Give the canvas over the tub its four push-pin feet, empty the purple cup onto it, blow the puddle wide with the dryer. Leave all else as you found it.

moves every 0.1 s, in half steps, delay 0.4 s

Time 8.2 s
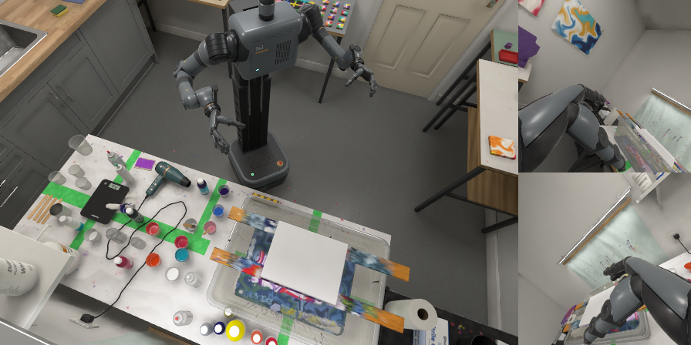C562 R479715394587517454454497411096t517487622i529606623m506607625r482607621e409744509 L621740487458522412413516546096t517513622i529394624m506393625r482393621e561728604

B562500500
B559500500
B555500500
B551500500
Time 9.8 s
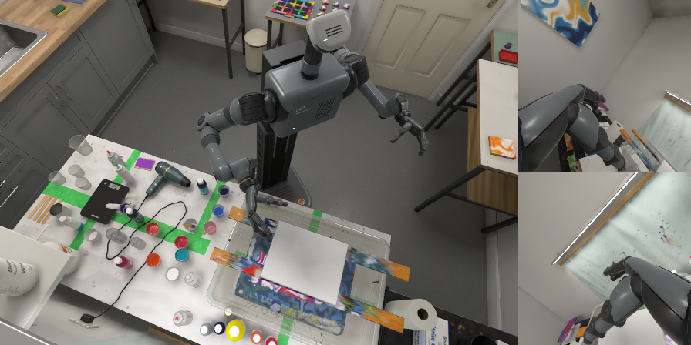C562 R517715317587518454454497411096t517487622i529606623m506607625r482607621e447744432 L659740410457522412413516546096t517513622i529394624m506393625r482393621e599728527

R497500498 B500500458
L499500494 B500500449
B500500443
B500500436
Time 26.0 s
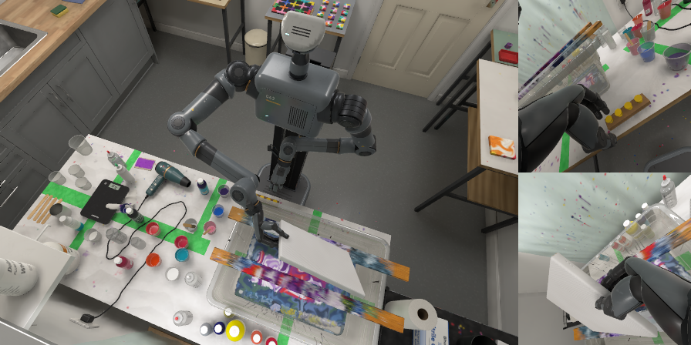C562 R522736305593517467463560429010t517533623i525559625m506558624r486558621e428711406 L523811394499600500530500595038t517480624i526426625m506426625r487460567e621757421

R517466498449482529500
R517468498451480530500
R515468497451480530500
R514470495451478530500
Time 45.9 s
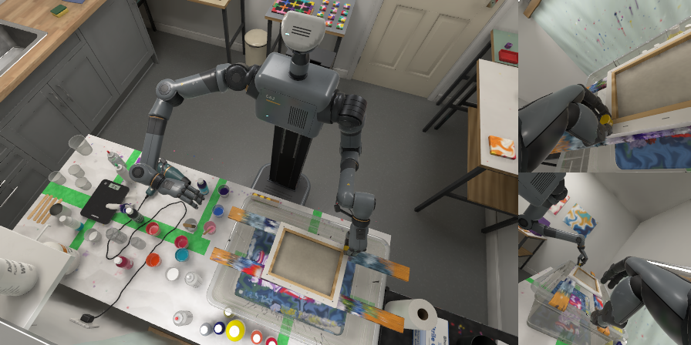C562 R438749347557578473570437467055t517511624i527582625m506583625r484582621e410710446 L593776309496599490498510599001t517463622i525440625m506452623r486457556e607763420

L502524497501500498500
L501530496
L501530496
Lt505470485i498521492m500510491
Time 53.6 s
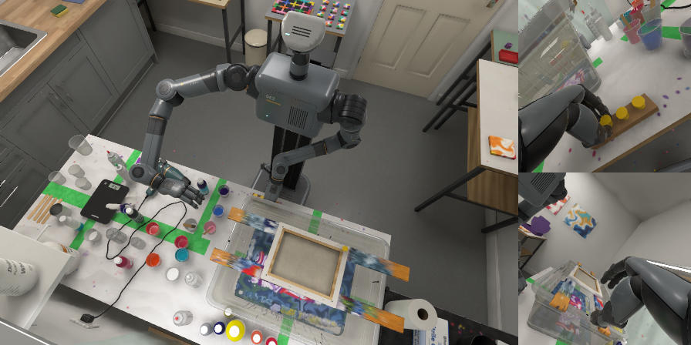C562 R438749347557578473570437467055t517511624i527582625m506583625r484582621e410710446 L516832381500600500530500596000t516464622i525440625m506456621r487460563e605762433

L500498500
L500490500t505480492r500499498
L502482501
L502474501
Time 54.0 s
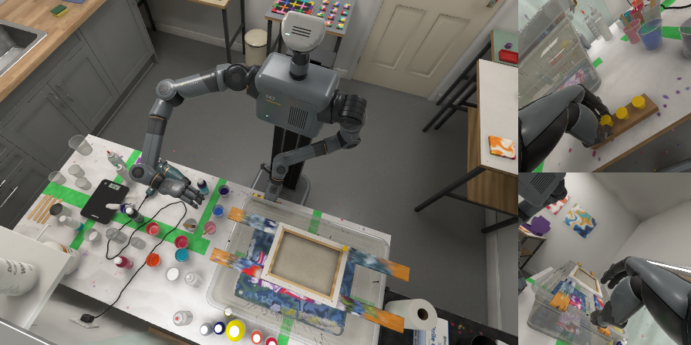C562 R438749347557578473570437467055t517511624i527582625m506583625r484582621e410710446 L516832381500600500530500596001t516465622i525440625m506455622r487460559e605762433

L500472500i498518493r500499499
L500482500
hold
hold
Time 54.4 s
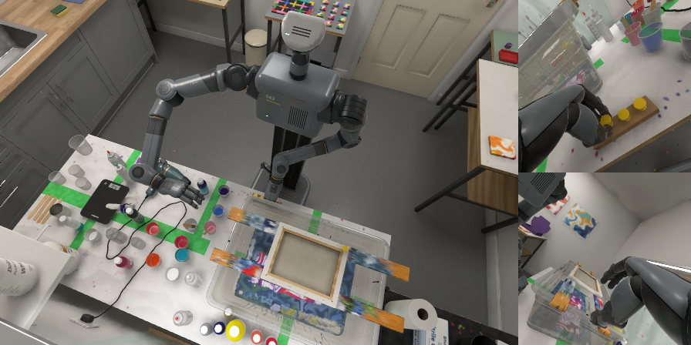C562 R438749347557578473570437467055t517511624i527582625m506583625r484582621e410710446 L516829381500600500530500595001t517465622i525440625m506455622r487459558e606761434

L502448497504500495500e499498502
L506396492506498489500e492500507
L508380486508498486500t505476490i498520491m500503498r500499499
L509380479508498486500t505473488i498522490m500505497e468514483
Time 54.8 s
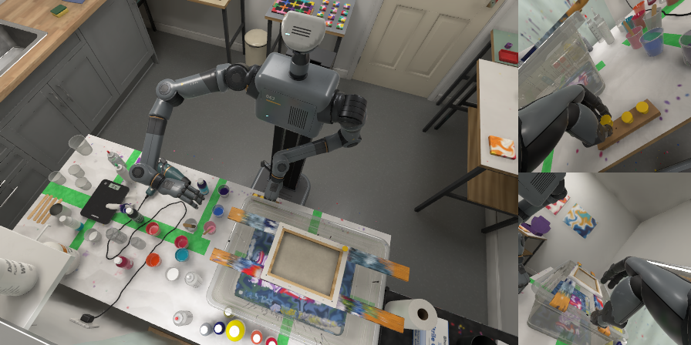C562 R438749347557578473570437467055t517511624i527582625m506583625r484582621e410710446 L516826381500600500530500596001t517464622i525440625m506455622r487458557e606761435

L508380473507496485500t506470486i498524489m500506496e466522446
L511382470507496485500e455526427
L513386464508494486500m500505497e440522438
L516394457506494489500
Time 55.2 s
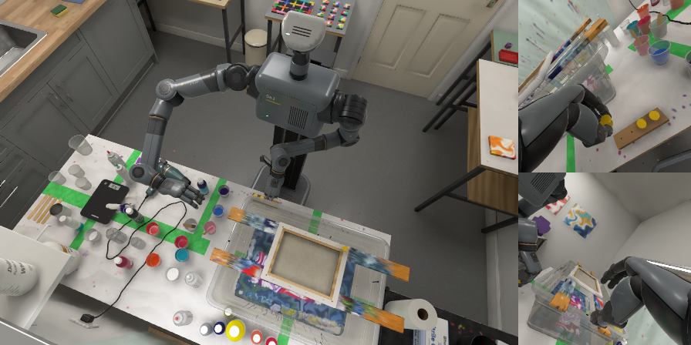C562 R438749347557578473570437467055t517511624i527582625m506583625r484582621e410710446 L518805378508600505528493596000t517464622i525440625m506455622r486458556e604761436

L527416440502494494500
L540438420497494500500
L549458404496494505500
L556472396495494506500
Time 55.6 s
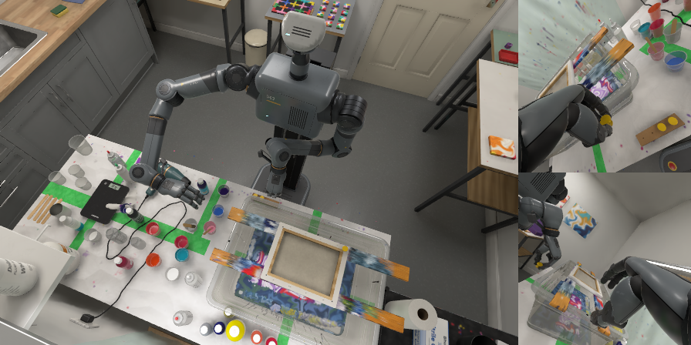C562 R438749347557578473570437467055t517511624i527582625m506583625r484582621e410710446 L521777370517598511523486596000t516464622i525440625m506455621r486457556e591766422

L558482393494494508500
L555490393493496509500e531496453
L555496393491496508500e546492444
L556498392491494508500m500504498e535492451
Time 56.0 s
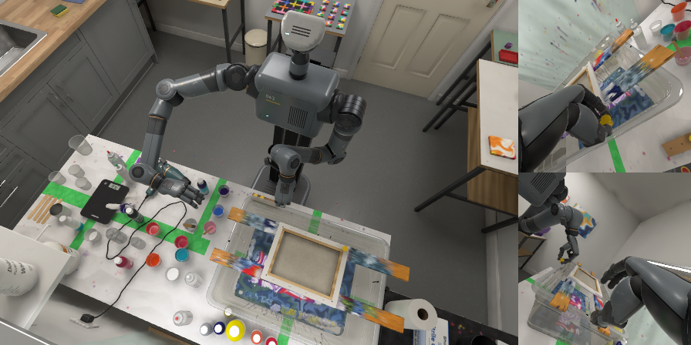C562 R437749347557578473570437467055t517511624i527582625m506583625r484582621e410710446 L530768353515598510519487597000t516464622i525440625m506455621r486457556e588767415

L558498390493494509500
L558500390493496509500
L556502392493496509500
L556502392493494509500
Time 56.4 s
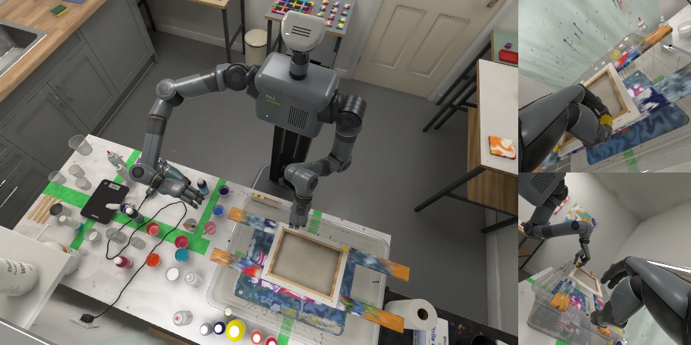C562 R438749347557578473570437467055t517511624i527582625m506583625r484582621e410710446 L543766327508600506516493599000t516464622i525440625m506455621r486457556e594766403

L556504392491494508500
L558506390491496508500
L558506390493496509500
L556506392493494509500
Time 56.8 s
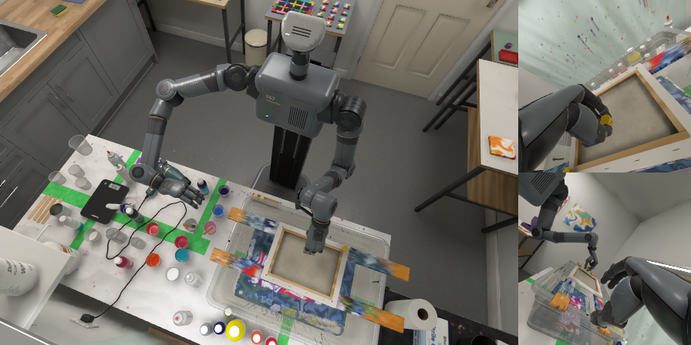C562 R438749347557578473570437467055t517511624i527582625m506583625r484582621e410710446 L554766306501600502513498599000t516464622i525440625m506455622r486457556e595764396

L555508393493494509500
L552510401494496508500t507471486i498525489m500503499
L541520425494496505500
L528528451495496504500
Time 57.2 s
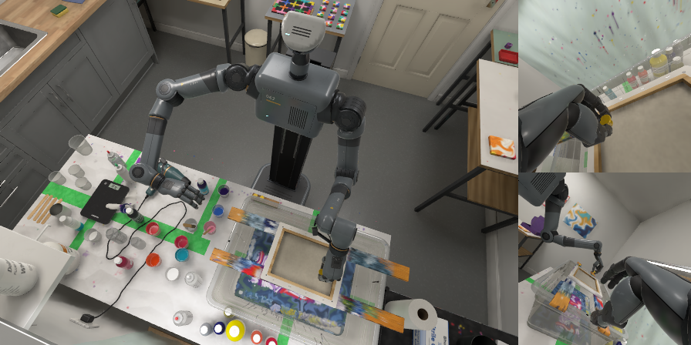C562 R438749347557578473570437467055t517511624i527582625m506583625r484582621e410710446 L566767282494600498510503599000t516464622i525440625m506455622r486457556e597760384

L513522477
L503508492
hold
hold
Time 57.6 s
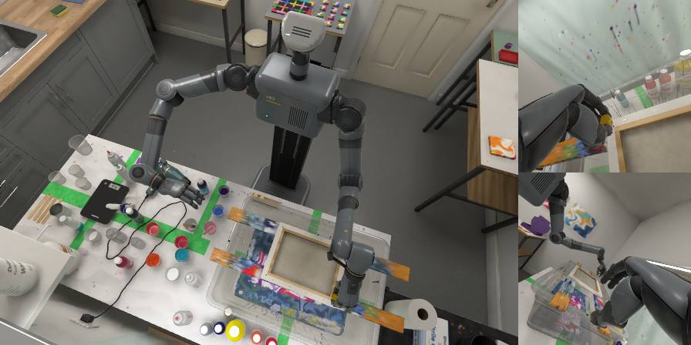C562 R438749347557578473570437467055t517511624i527582625m506583625r484582621e410710447 L575770263489599494507506600000t517464622i525440625m506455622r486457556e597754373

hold
L498510503
L495516504
L495516504
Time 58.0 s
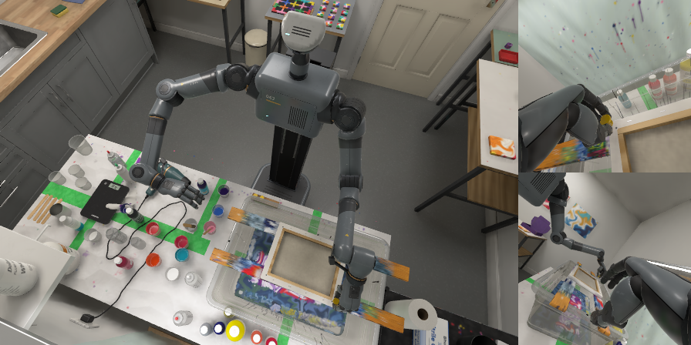C562 R438749347557578473570437467055t517511624i527582625m506583625r484582621e410710446 L576772261488599493506507600000t517464622i525440625m506455622r486457556e597753372

L496512502
L497510500
L500508497
L501508496t507471486i498526487
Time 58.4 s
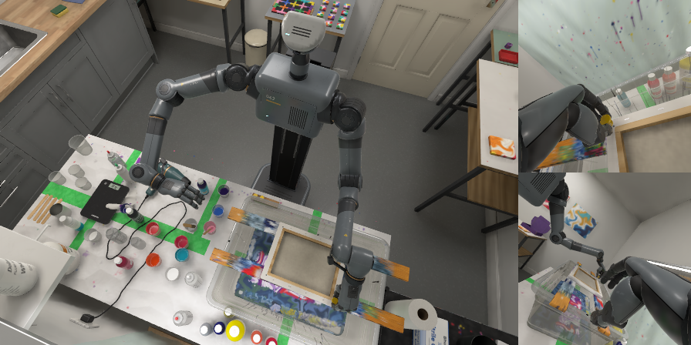C562 R438749347557578473570437467055t517511624i527582625m506583625r484582621e410710446 L576774262489599493506507600000t517464622i525440625m506455622r486457556e597754373

L501508498
L500512500
L500520500i498524489m500502499
L500526500
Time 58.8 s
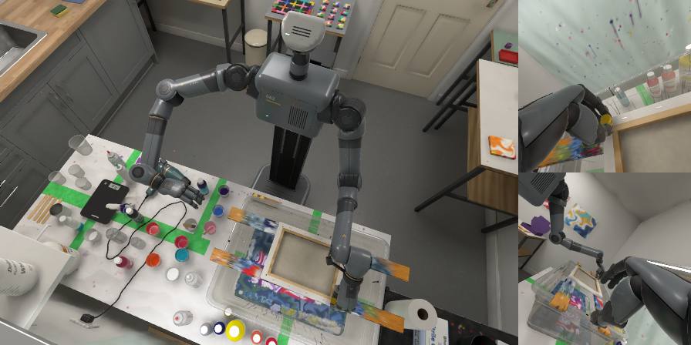C562 R438749347557578473570437467055t517511624i527582625m506583625r484582621e410710446 L575776261489599493506507600000t517463622i525440625m506455622r486457556e597754373

L500532500
hold
L501532498t504471486i498520492m500510492
hold
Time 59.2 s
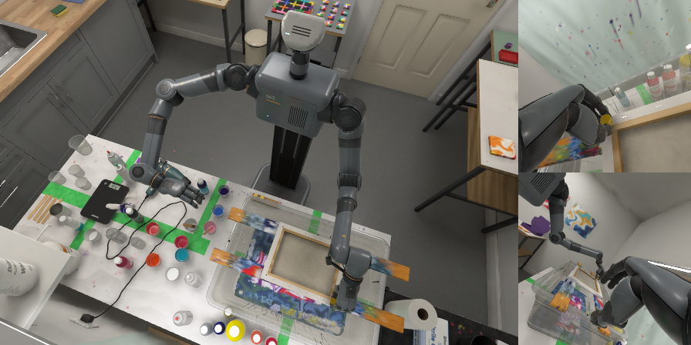C562 R438749347557578473570437467055t517511624i527582625m506583625r484582621e410710446 L575777261488599492506508599000t517463622i525440625m506455622r486457556e597754374

hold
L503516500502500501500t504478491i499516494m500506496
L502504501500500500500t501493497i500506498m500502499
L500500500t500501500i500501500m500499500
